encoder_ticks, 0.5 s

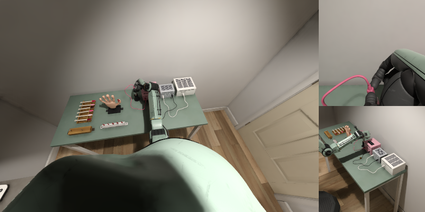R joints -33 26 80 33 -60 20, 585 507 145, -28 65 -70, 91 41 1, 0, tips 23 42 129, 25 68 130, 8 55 76, -14 52 67. Torso joints 646. Base. Head 25 56. Camera 94 30 834, 51 24 -83, 43 -90 0
1678,2344,2962,2422,1363,2275,0,23,42,129,25,68,130,8,55,76,-14,52,67,646,0,0,2048,2337,2685

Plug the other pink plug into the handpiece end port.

1677,2343,2947,2425,1375,2266,0,26,63,118,29,49,117,8,55,76,-14,52,67,646,0,0,2048,2336,2685
